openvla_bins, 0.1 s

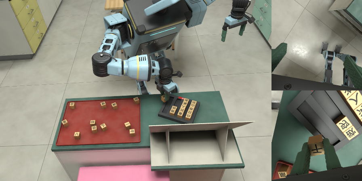R 158 34 1313, 7 70 71, 58 55 -59, 25. L 540 -304 1339, 8 70 71, -91 34 -23, 110. Base. Camera 1056, -8 -70 -71

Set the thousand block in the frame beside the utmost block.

140 131 127 126 110 112 0 128 128 128 128 128 128 255 128 128 128
